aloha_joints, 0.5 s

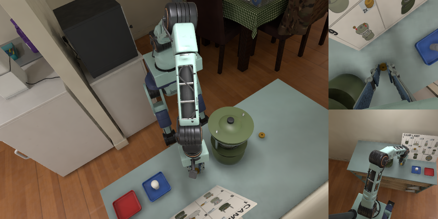R joints -3 47 -20 89 19 46 -15, 573 -110 893, 0 -1 -100, -18 -98 1, 23. Torso joints 394. Base. Camera 878 -192 1706, -63 7 -77, 34 92 -20
[-0.045, 0.824, -0.348, 1.562, 0.335, 0.810, -0.254, 0.17, 0.394, 0.000, 0.000, 0.000]

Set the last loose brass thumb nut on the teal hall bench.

[-0.043, 0.840, -0.346, 1.560, 0.343, 0.797, -0.259, 0.13, 0.394, 0.000, 0.000, 0.000]
